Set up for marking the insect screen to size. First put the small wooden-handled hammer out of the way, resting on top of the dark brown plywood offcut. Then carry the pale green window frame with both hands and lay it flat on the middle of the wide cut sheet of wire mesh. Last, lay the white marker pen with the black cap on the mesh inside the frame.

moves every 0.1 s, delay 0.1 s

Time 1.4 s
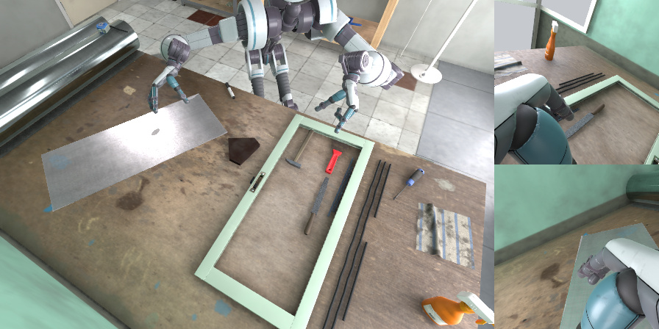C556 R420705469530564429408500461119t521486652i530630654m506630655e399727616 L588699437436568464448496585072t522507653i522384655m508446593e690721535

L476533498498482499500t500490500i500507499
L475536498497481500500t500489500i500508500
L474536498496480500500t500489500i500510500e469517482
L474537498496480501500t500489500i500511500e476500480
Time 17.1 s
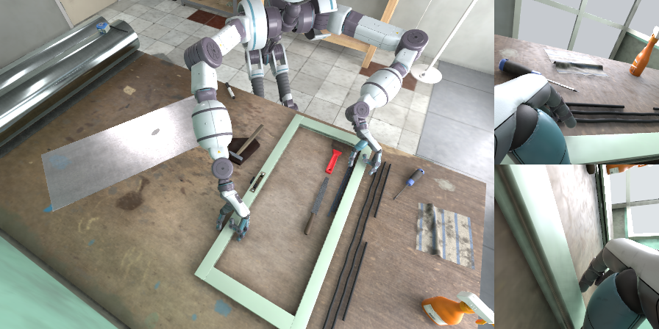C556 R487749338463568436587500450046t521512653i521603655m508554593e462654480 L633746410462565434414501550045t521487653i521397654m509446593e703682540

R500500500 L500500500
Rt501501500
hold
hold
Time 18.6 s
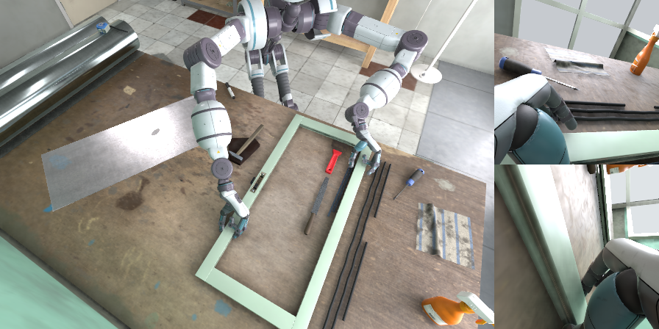C556 R486749338463568436587500450021t521528653i523585653m508554587e462654480 L633747410462566435414501550039t522482653i522401655m509446593e703682541

Rm500500496
Rt501519496m500500496
Ri502484496m500500496 Lt500496500i500504500
Rt503528492i504476493m500501497 L500501499t500495500i500505500
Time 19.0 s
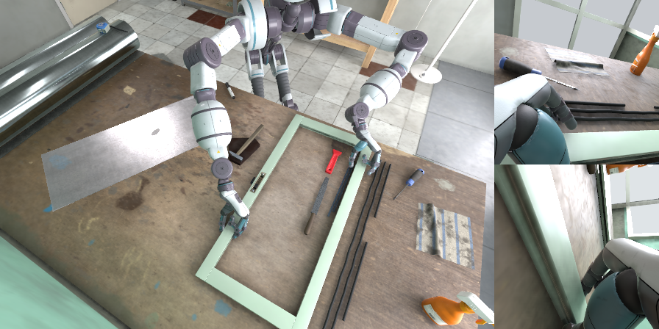C556 R486749338464568436587500450021t521529653i523585654m509555582e462654480 L633747410462565434414501550039t522483653i522401655m509446593e703682541

Rt503530492i504474492m500501498 Li500505500
Rt503532491i505472491m500501498 Lt500496500i500505500
Lt500497500i500505500
Lt500497500
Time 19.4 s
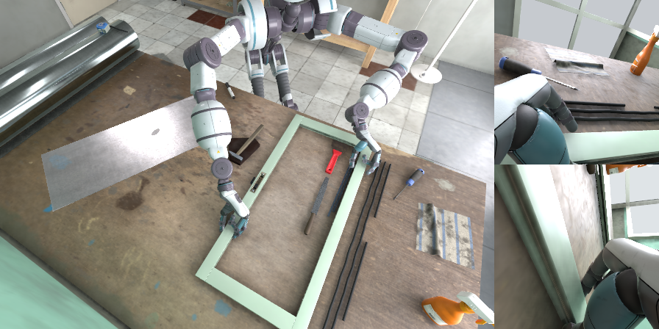C556 R486748338464568436587499450021t522529653i523585654m509556579e462654480 L633747410462565434414501550030t522477653i522408655m509446593e703682540

L500501500t500497500i501505500
Lt500497500i501505500
Lt500497500
Lt500497500i499500500
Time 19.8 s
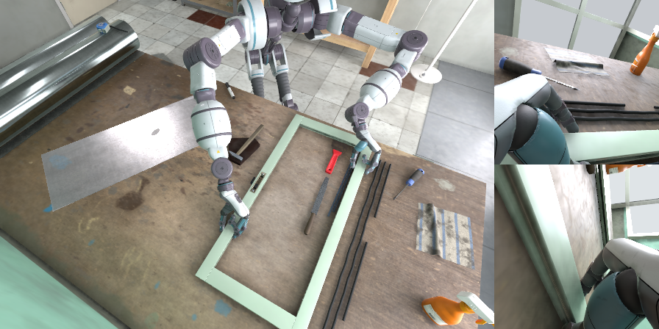C556 R486748338464568436587499450021t522529653i523585654m509556578e461654480 L633747410462566434414501550024t522473653i522412655m509446593e703682540

Lt500496500
Lt500494499i501507499m500500499
Lt501483496i503520495m500500496
Lt502472492i505530491
Lt502474493i504527492m500500496
Lt501480496i503521495m500500496
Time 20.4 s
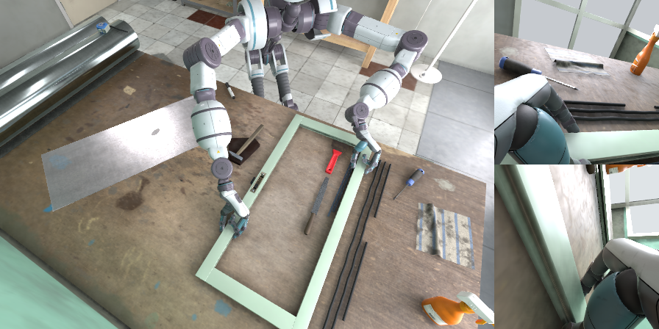C556 R486748338464568436587499450021t522529653i523585654m509556578e461654480 L633747410462565434414501550021t522471653i523414654m509446589e703682540

Lt501484497i502517496m500500496
Lt501489498i502513498m500500496
Li502513497m500500496
R501497500 L500496499m500500496
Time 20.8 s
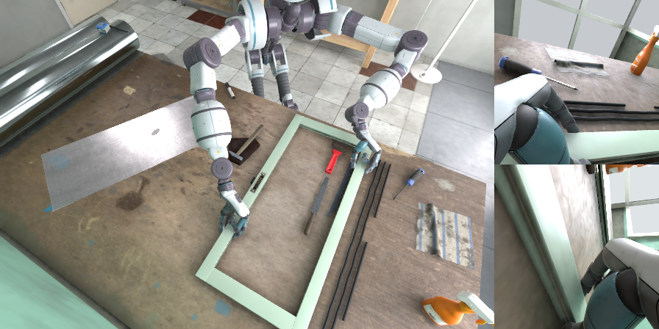C556 R486748338464568436587499450021t522529653i523585654m509556578e461654480 L633747410462565434414501550022t522472653i523414655m509446584e703682541

R501490500500500500500 L500489499m500500496
R501478499499500500500 L500478500499500500500
R501466501 L499466501t501485497i502516496m500499498
R498456506 L498457501499501500500t502481496i503519495m500499498e502477504
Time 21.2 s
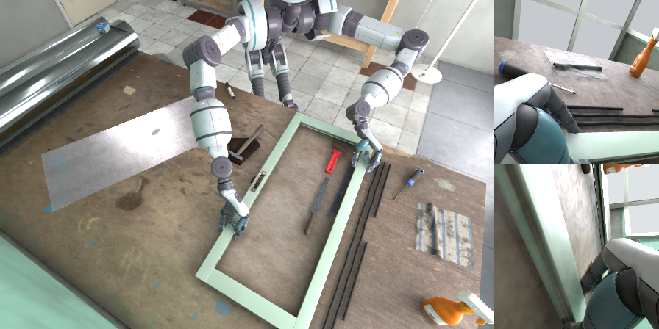C556 R486740338464567435587499450020t522530653i524585654m509556578e462648481 L633738409462565434413501550022t521472653i522414655m509445580e704679542

R492451511500502500500 L497452499500502500500t502478495i504522494e501474503
R478457518500504500500 L485459500500504500500t502475493i504525492e497479498
R461473526501504500500 L469474505500504499500t503473492i505528491e493487492
R448487530501504500500 L456486509500504499500t503471491i505530490e488491486
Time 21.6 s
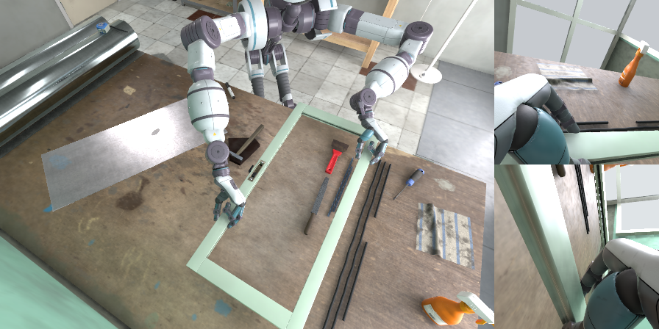C556 R478726345461567437585499447020t522530653i524585654m509556578e458634489 L627725410460565436416501553021t521471653i522414654m509444578e703671541

R444494531500504500500 L452493511499504500500t503472492e486494484
R445498532500504500500 L453497511499505500500
R447498533500504500500 L454499511500505500500
R448497532501504500500 L455498511500504500500
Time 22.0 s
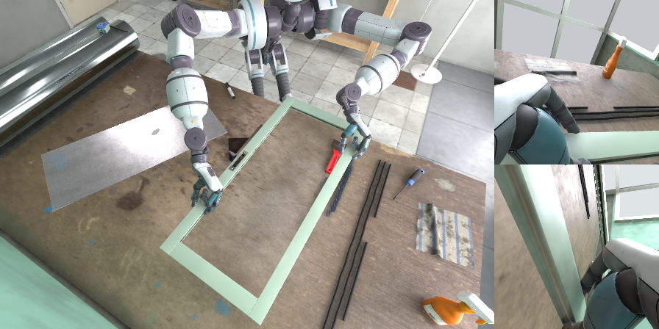C556 R455725357458567439581498442020t522529653i524585654m509556578e439632502 L608723414456565438419501558021t521471653i523414654m509445578e697670534

R447497532501504500500 L454499511500504500500e481500480
R447497532500504501500 L453499511500504500500e480497480
R447498533500504501500 L453499511500505500500e477498479
R447497532500504500500 L453497511500505500500e479499481
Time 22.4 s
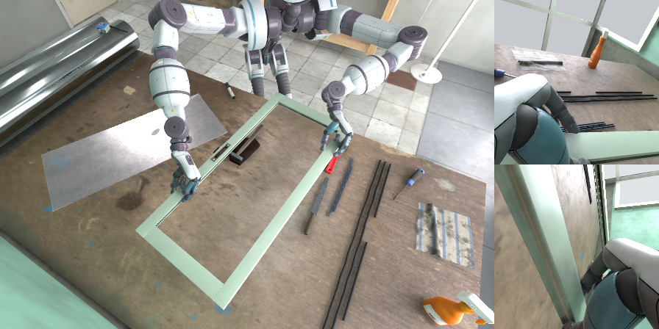C556 R433725371454567441578499438020t522529653i524585654m509556578e425632516 L589723419453565440422501563021t521471653i523414654m509445578e689669526

R448497533501504500500 L453499511500504500500e476501479
R448497532501504500500 L453498510499504500500e474498479
R448497532501504500500 L453499510500504500500
R448497532500504500500 L452499510500505500500
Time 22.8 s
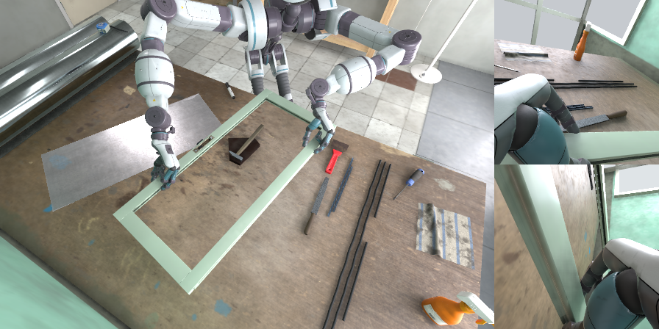C556 R411725384452567444575498433020t522529653i524585654m509556578e415631529 L569723423450565443425501567021t521471653i523414654m509445578e679669518

R448497532500505501500 L452499511500505500500
R448497533501505501500 L452499511499504500500e468499480
R449496532501504501500 L452498510499504500500
R448496533500504500500 L452499510500505500500
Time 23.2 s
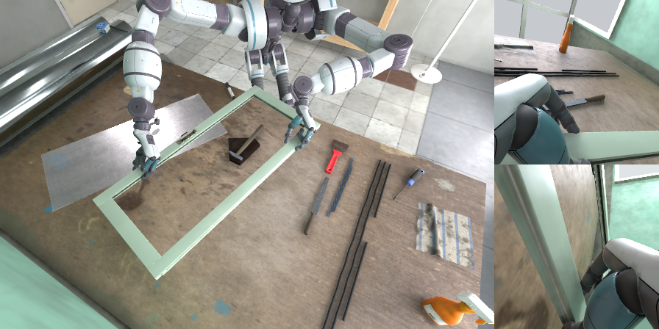C556 R390725397448567447571499429020t522529653i524585654m509556578e409630540 L550723428447565446429501571021t521471653i523414654m509445578e666669510

R448496533500504500500 L451499510500505500500
R448496533500504501500 L451498510500504500500
R449496532500504501500 L451498510499504500500e462500484
R449496533501505500500 L451499510499505500500e460500485
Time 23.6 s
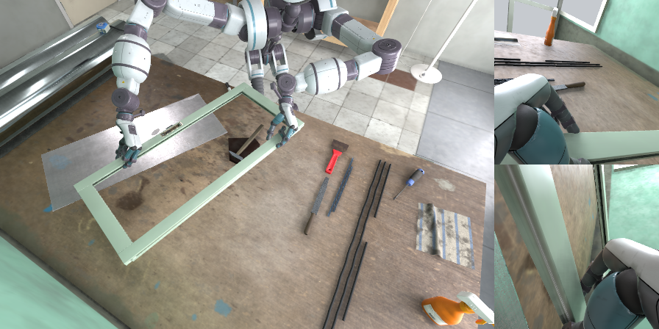C556 R369725411445567450567498426020t522529653i524585654m509556578e404631551 L530723432444565449433501575021t521471653i523414654m509445578e652670503

R448495533501505500500 L450498510499505500500e462499487
R449495532500504501500 L451498510500504500500
R449495532500504501500 L451497510500504500500
R449497533500504501500 L450499510500505500500
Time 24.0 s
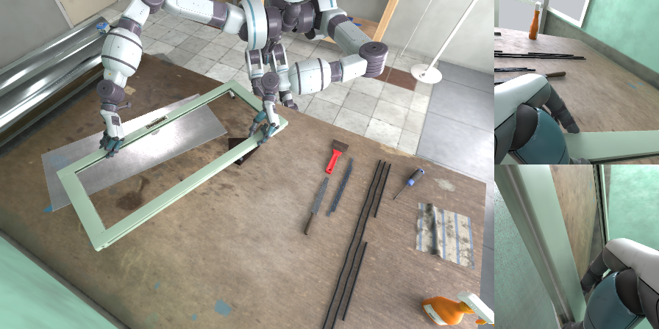C556 R347725424443567453562498422020t522529653i524585654m509556578e402631557 L510723436441565453438501578021t521471653i523414654m509445578e636671498

R449495533500504501500 L450499509499505500500e460518491
R450495533500504500500 L450499510499504500500e461539492
R450495533500505500500 L450499511500504500500e461541494
R450495533500505501500 L450498509499505501500
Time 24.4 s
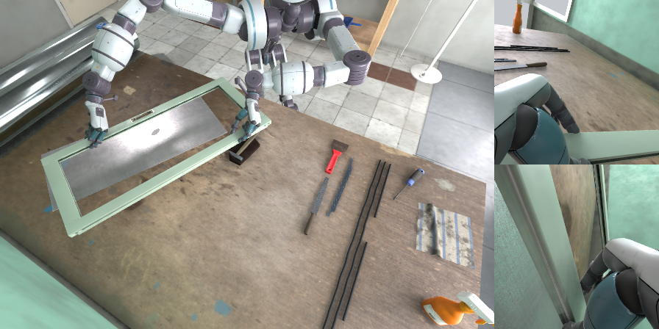C556 R324725439440567457557498418021t522529653i524585654m509556578e400633561 L487723441438566457443500582021t521471653i523414654m509445578e620682495

R450496533500504501500 L449498509499505501500
R450496533500504501500 L449500510499504500500
R450498533500504500500 L449501511499504500500
R452503529500504501500 L451507512499504500500
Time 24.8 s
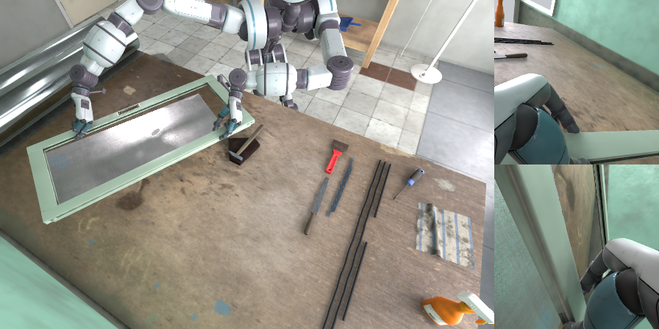C556 R306725451438567460553498415021t522529653i524585654m509556578e398638563 L468723445436565459447501585021t521471653i522414654m509445578e602684495

R456512524 L455516514
R466522517 L465526513
R479530510 L478532509e479535506
R491528505 L491531504e492539505
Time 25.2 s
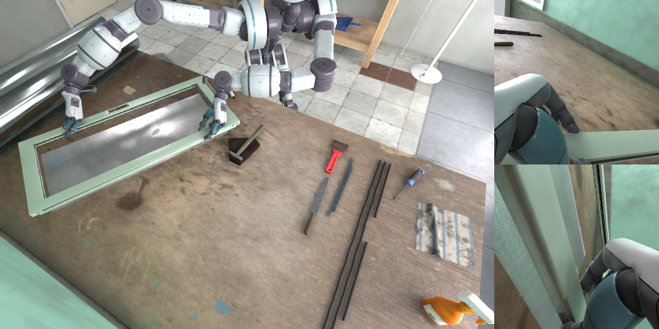C556 R291735458437567461552498414021t522529653i524585654m509556578e394652560 L454733450436566460449501586021t521471653i522414654m509445578e588692497

R499521502 L499526501e498530504
R501510501 L501516500e500514502
Lt504472492e501505501
R500497502500500500500
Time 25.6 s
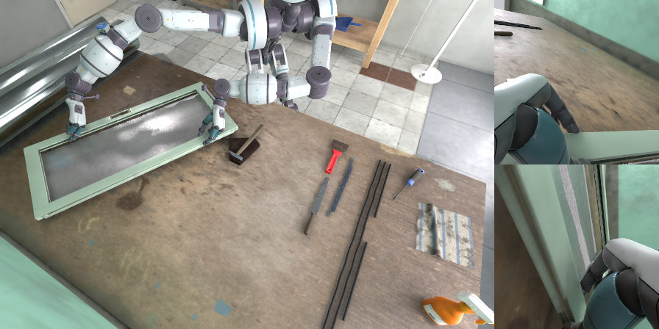C556 R291742459437567461551499414021t522529653i524585654m509556578e392657560 L453741450435565460449501586021t521471653i522414654m509445578e587700498

hold
hold
R501496501 L501501500
R501499501 L500504500
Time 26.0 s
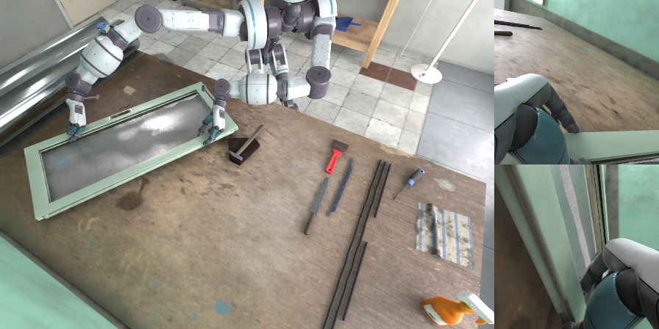C556 R291743459437567461551499414021t522529653i524585654m509556578e392658560 L453741450435565460449501586021t521471653i523414654m509445578e587700498

R501502501 L500506500
R500504501 L500507500e501512502
R501503501501500501500 L501507500e501518503
R501502501t502530491i503473492 L501507500500500500500t504473492i505528491e501519504
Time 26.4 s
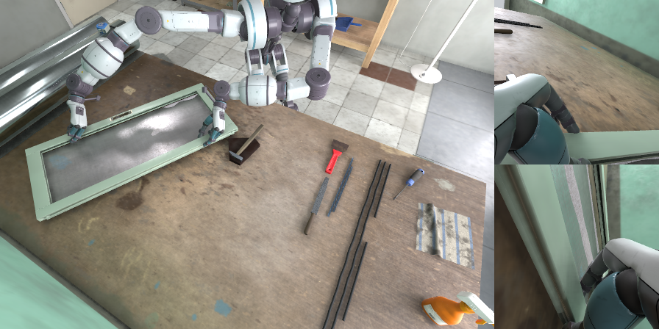C556 R291746459437567462551499414021t522529653i524585654m509556578e392660559 L453744450435565461449501586021t521471653i523414654m509445578e588704499

R501502500t501515497i501487497 L501506500t502487497i502514497e501513503
R500502501t500499500i501500500 L500505500t499500500i499500500
R500500501500500500500i501500500 L500503500500501500500t500501500i499500500
Ri500501500 Li500500499
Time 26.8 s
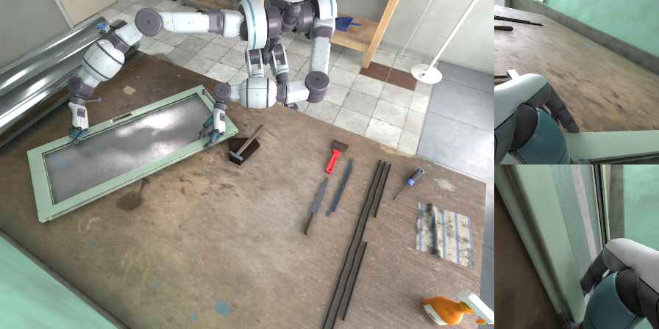C556 R291748459437567462551499414024t523526654i524586654m509556578e392661559 L453746450435566461449500586024t521472653i522412655m509445578e587708500

Rt500501500 Lt501501500i500501500
Rt500500499i500501500 Lt500501500i500499500
Rt500496500i500505500m500500502 L501501500t500506500i499496500m500500502
Rt499491500i499511500m500499507 Lt500510500i499491500m500501507
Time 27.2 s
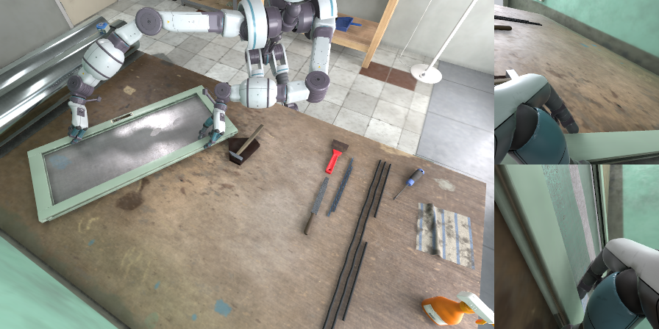C556 R291747459436567462551500414026t522525653i524589654m509556579e392660559 L453746450435565461449500586026t521474653i522410655m509445579e588708500

Rt499488500i498514500 Lt500511500i499489500
Rt499492500i498509500m500500507 Lt500507500i500492500m500500507
Rt500497500i499503500m500500507 Lm500500507
Rm500500507 Lm500500507
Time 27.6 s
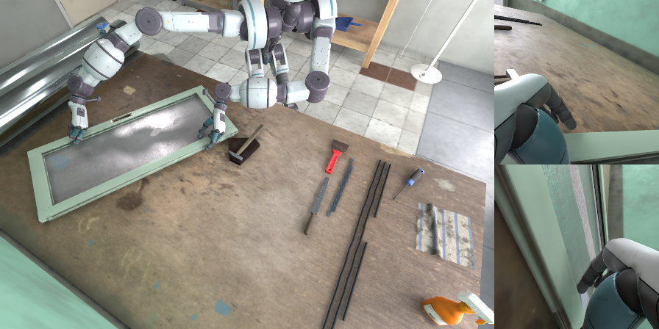C556 R291747459436567462551500414042t521515653i522601655m509555588e392660559 L453746450435565461449501586041t521484653i521400655m509445588e588708500

hold
R500499500 L500498500
R500494500e501495499 L500494500e499490500
R500488500e500489500 L500488500e499481500
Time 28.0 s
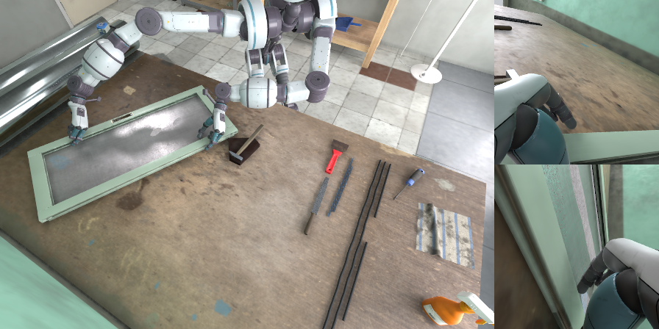C556 R291746459437567462551500414042t522516653i522600655m509555592e392660559 L453745450435566461449500586042t521485653i522399655m509446592e588707500

R500482500e499484501 L500482500e499474501
R500479500e499482502 L501478500e499471501
R500475500e499479503 L501474500e499468501
R501472500e500476504 L500472500500500500500e499468501
